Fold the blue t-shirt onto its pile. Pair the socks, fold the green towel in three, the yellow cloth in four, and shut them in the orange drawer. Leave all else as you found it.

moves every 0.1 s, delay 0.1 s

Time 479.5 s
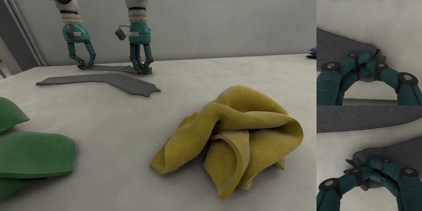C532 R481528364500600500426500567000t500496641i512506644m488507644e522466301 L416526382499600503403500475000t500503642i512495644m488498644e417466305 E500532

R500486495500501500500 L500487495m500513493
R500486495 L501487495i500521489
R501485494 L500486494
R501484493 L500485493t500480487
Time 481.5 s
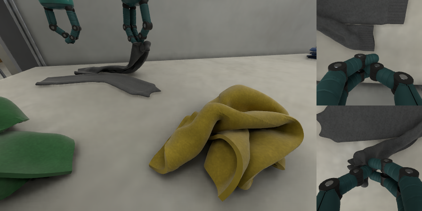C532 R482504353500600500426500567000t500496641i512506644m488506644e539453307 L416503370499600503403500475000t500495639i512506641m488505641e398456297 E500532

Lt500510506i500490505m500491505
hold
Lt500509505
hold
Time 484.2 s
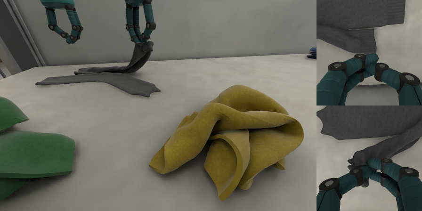C532 R484504354500600500426500567000t500496641i512506644m488506644e541454308 L418503368500600502400500491000t500509640i512497645m488494645e397456297 E500532

L501502500500515500500t500514504m500486503
L501503499499515501500t500506502i500492501m500493501
L501503499499515501500i500497500m500497500
L502503500500515500500t500502501i500496499m500497499
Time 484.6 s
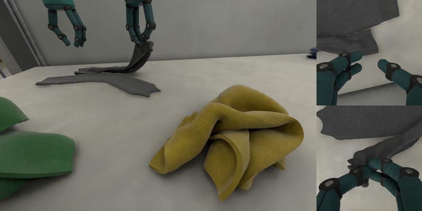C532 R484504354500600500426500567000t500496641i512506644m488506644e542454308 L419504368500600501401500512026t500523644i512480648m488480648e397456297 E500532

L501503500500515500500i500498499
L501503499500515500500t500503501i500496499m500496499
L501504499500515500500
L501505499500515500500t500504501i500496500m500496500
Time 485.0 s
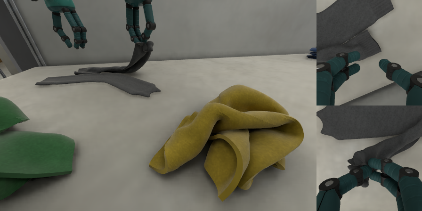C532 R484504354500600500426500567000t500496641i512506644m488506644e541454308 L419505368500600501406500535031t500525645i512477647m488476647e397457297 E500532

L501505500500515500500
L501505500500515500500t500504500i500496500m500496500
L501505499499515500500
L501506499499515500500t500504500i500495499m500496499
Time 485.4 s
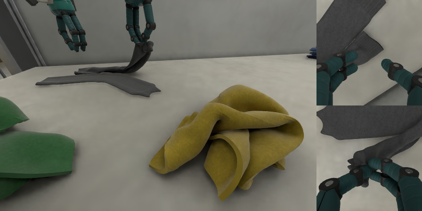C532 R484504354500600500426500567000t500496641i512506644m488506644e541454308 L420508368501600501418500558041t500530645i512472647m488472647e397458297 E500532

L500506499500515501500
L500506499500515501500t500504500i500495500m500495500
L500506499500515500500m500496500
L501507500500515500500t500505500i500495500m500495500
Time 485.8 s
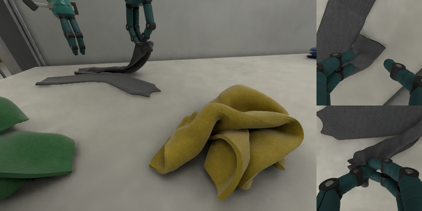C532 R484504354500600500426500567000t500496641i512506644m488506644e541454308 L420510367500600500432500573048t500533645i512468646m488468647e397459297 E500532

L501507500500515500500m500496500
L500507499500515500500t500505500i500495500m500495500
L500508499500515500500
L500509499500514500500
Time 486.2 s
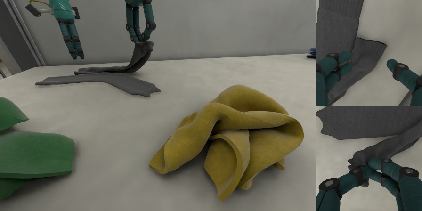C532 R484504354500600500426500567000t500496641i512506644m488506644e541454308 L420513367500600500451500587058t500538645i512463647m488463647e397460297 E500532

L500510499500511500500
L500511499500508500500
L500514499500507500500
L500517499500507500500
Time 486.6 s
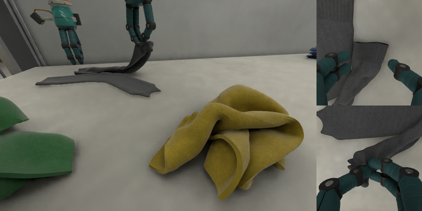C532 R484504354500600500426500567000t500496641i512506644m488506644e541454308 L420519367500600500466500594061t500539645i512462647m488462647e396463296 E500532

L500518499500507500500
L501514500500507500500
L501508500
L500502500
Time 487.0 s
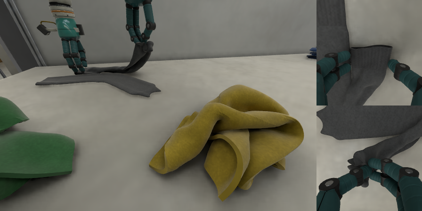C532 R484504354500600500426500567000t500496641i512506644m488506644e542454308 L420525367500600500475500597061t500540645i512462647m488462647e396466296 E500532

hold
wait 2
L500501500
L500503500
L500504500
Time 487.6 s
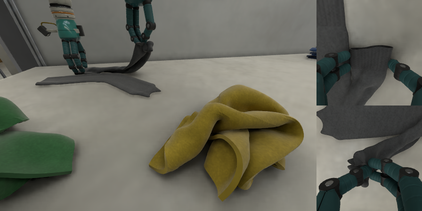C532 R484504354500600500426500567000t500496641i512506644m488506644e541454308 L420525367500600500475500597061t500540645i512462647m488462647e396466296 E500532

L500503500
L500503500
L501503500
L501503500
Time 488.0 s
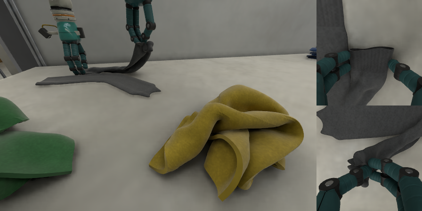C532 R484504354500600500426500567000t500496641i512506644m488506644e541454308 L420527367500600500475500597061t500540645i512462647m488462647e396467296 E500532

L500503500
L500504500
hold
Li500499500m500499500
L500504500
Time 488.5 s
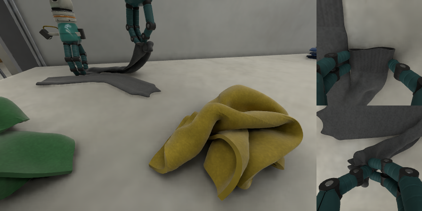C532 R484504354500600500426500567000t500496641i512506644m488506644e541454308 L421527367500600500475500597061t500540645i512462646m488462646e397467296 E500532

hold
Li500499501m500499501
Lt500498500i500501500m500501500
Lt500489499i500508500m500508500
Lt500480496i500515498m500515498
Lt500479495i500517497m500517497
Lt500484496i500515498m500515498
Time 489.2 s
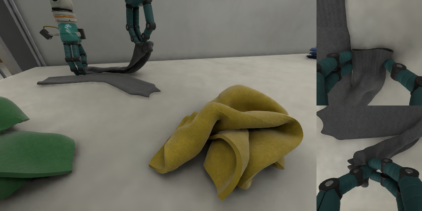C532 R484504354500600500426500567000t500496641i512506644m488506644e541454308 L421527367500600500475501597044t500529644i512468646m488468646e397467296 E500532

Lt500494500i500508500m500508500
L499502500t500500502i500503501m500503501
L499503500t500503503i500500502
Lm500500502
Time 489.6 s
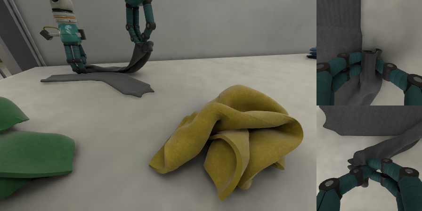C532 R484504354500600500426500567000t500496641i512506644m488506644e541454308 L421528367500600500475500597018t500517643i512482644m488481644e397468296 E500532

L499504500t500503502i500499502m500499502
Li500498501
Lt500505501i500495501m500496501
L499504500t500508501i500491502m500492502
Lt500510501i500490502m500490502
Lt500509501i500491502m500490502
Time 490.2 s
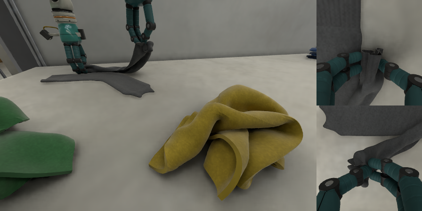C532 R484504354500600500426500567000t500496641i512506644m488506644e541454308 L421527367500600500475500597025t500522645i512480645m488480645e397467296 E500532

L499504499t500506501i500491502m500490502
Lt500502500i500492501m500491501
Li500492501m500492501
L500504499t500498500i500499501m500499501
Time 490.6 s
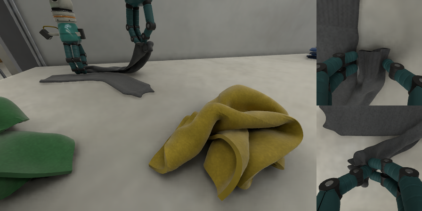C532 R484504354500600500426500567000t500496641i512506644m488506644e541454308 L421527367500600500475500597041t500531646i512473646m488472646e397467296 E500532

Lt500487497i500509499m500510499
Lt500476492i500519496m500519496
L499503500t500472488i500524493m500524493
Lt500479491i500519494m500519494
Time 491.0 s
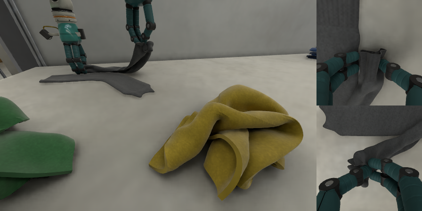C532 R484504354500600500426500567000t500496641i512506644m488506644e541454308 L421527367500600500475500597021t500518643i512480645m488480645e397467296 E500532

L500502500t500492499i500510498m500510498
L500502500t500500503i500503501m500503501
L500502500t500503503i500501501m500501501
L500504500t500504503i500500501m500500501
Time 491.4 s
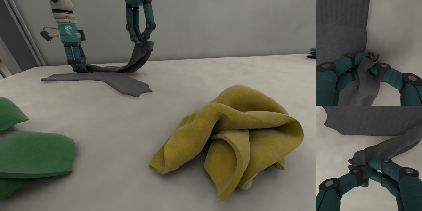C532 R484504354500600500426500567000t500496641i512506644m488506644e541454308 L420528367500600500475500597000t500506640i512491643m488490643e396468296 E500532

Lt500504503i500498502m500499502
Lt500504503i500497502m500497502
L500504500t500504502
L500504500i500497502
Lt500506502i500495502m500495502
Lt500508502i500492502m500493502
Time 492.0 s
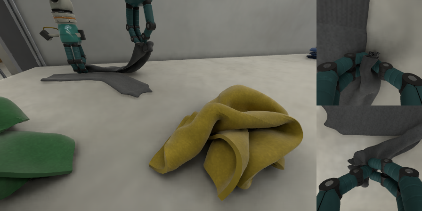C532 R484504354500600500426500567000t500496641i512506644m488506644e541454308 L420528367500600500475500597003t500510643i512491644m488490644e396468296 E500532

L500504500t500508502i500491502m500492502
Lt500508502i500491502m500492502
Lt500507502i500492502m500492502
L500504499t500502501i500497501m500498501
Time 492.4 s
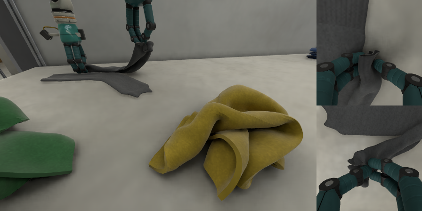C532 R484504354500600500426500567000t500496641i512506644m488506644e541454308 L420528367500600501475500597013t500516644i512485645m488486645e396467296 E500532

Lt500491498i500506499m500506499
Lt500481492i500514496m500514495
Lt500475487i500519492m500520491
L500502500t500478487i500519492m500519491
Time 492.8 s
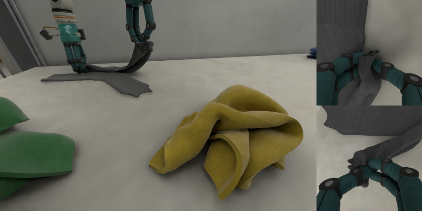C532 R484504354500600500426500567000t500496641i512506644m488506644e541454308 L421528367500600500475500597000t500507641i512492643m488492643e396468296 E500532

Lt500482490i500515494m500516493
L500502500i500514494
L500503500t500483491i500513494m500515494
Lt500485492i500512495m500514494
L499504500t500486493i500511496m500513495
Lt500481489i500516493m500517492
Lt500479488i500517492m500518492
Lt500479487m500518491
hold
Lt500479487
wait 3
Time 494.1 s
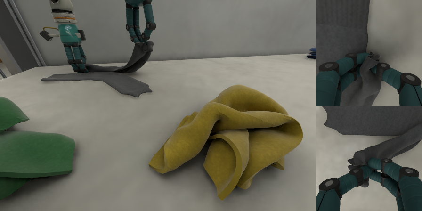C532 R484504354500600500426500567000t500496641i512506644m488506644e541454308 L421528367500600500475500597000t500506641i512493643m488493644e396468296 E500532

hold
hold
hold
hold
hold
Ri500482491
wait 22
L499499501
L499495501
L499490501
R500499500 L499487501
R500498500 L499487502
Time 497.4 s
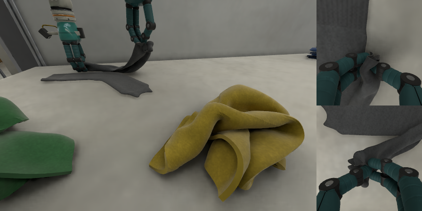C532 R484504354500600500426500567000t500496641i512506644m488506644e542454308 L420526367500600500475500597000t500506641i512493644m488493644e396467296 E500532

R500499500i500482491 L498487502
L497487502
R500499500 L497486502
L497485502
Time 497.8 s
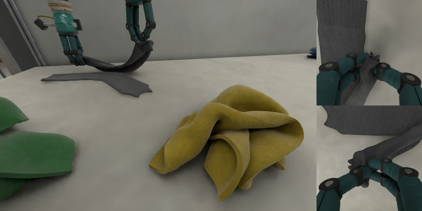C532 R484503354500600500426500567000t500495641i512506644m488506644e541453308 L419519368500600500475500597000t500506641i512493644m488493644e397463297 E500532

R500499500 L496485502
R500499500 L495484502
R500498500 L495482502
R500498500 L494482502
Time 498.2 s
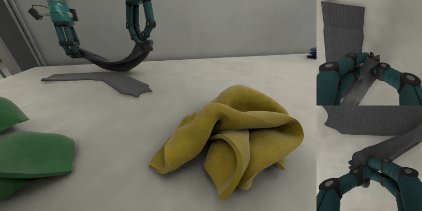C532 R484503354500600500426500567000t500495641i512506644m488506644e541453308 L417512368500600500475500597000t500506641i512493644m488493644e397460297 E500532

R500498500 L494481503500500501500
R500498500 L493480502
R500498500 L494481502
L496489501
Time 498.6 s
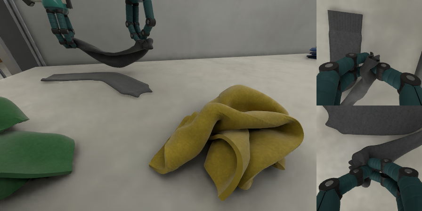C532 R484502354500600500426500567000t500495641i512506644m488506644e541452308 L415503369500600500475500597000t500506641i512493644m488493644e398455297 E500532

L499497501
R500500500
L500500500
hold
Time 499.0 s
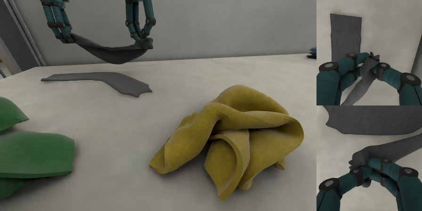C532 R484502354500600500426500567000t500495641i512506644m488506644e541452308 L414502369499600500475500597000t500506641i512493644m488493644e399455298 E500532

hold
hold
Ri500482491
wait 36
R497502504500501500500 L497501506500501500500
R493504508500502500500 L495502511500503500500
R492505508501503500500 L495503511500504500500
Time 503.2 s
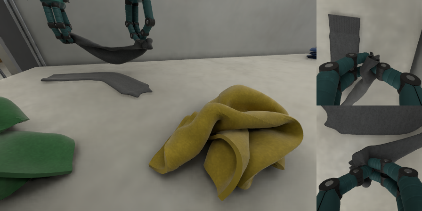C532 R483503355500600499427501569000t500495641i512506644m488506644e538453307 L413502372500600500477500597000t500506641i512493644m488493644e402455299 E500532

R493505505501503500500 L494503508500504500500
R495505502501503500500 L495503505500504500500
R495505501501503500500 L496504503500503500500
R495507498 L497505499500502500500
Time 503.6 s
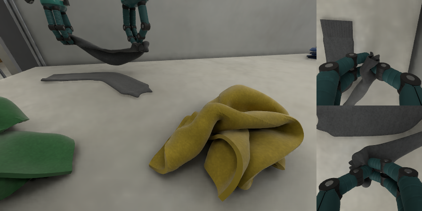C532 R480505357500600501431500572000t500495641i512506644m488506644e534454306 L411504374500600500482500598000t500506641i512493644m488493644e405455301 E500532

R496508495 L497507495
R497508493500500501500 L497508492
R498509490 L498508490
R498509489 L498508489500500499500
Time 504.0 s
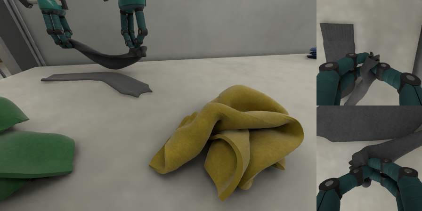C532 R478508354499600501431499572000t500495641i512506644m488506644e535455306 L410507372500600500483500599000t500506641i512493644m488493644e401457299 E500532

R498508490 L498509489
R498508490 L497508490
R498508491 L498507491
R498507492 L498507491
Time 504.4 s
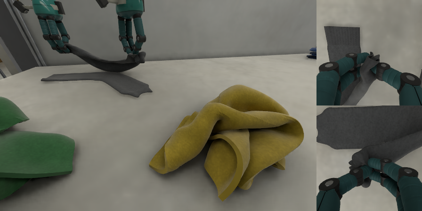C532 R478512349499600501431499572000t500495641i512506644m488506644e539458308 L409510367500600500483500599000t500506641i512493644m488493644e393459294 E500532

R498507492 L498507491
R498507491 L497506491
R498506491 L498506492
R498506491 L498507492
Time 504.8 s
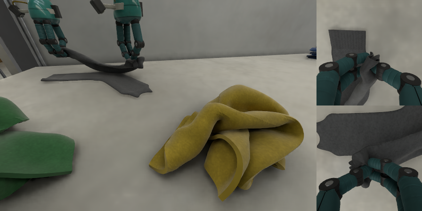C532 R477515346499600501431499572000t500495641i512506644m488506644e541460308 L408513363500600500483500599000t500506641i512493644m488493644e390460292 E500532

R497507491 L498506491
R497507491 L497506491
R498507491e501501501 L497507491
R498507491e501501501 L498508491
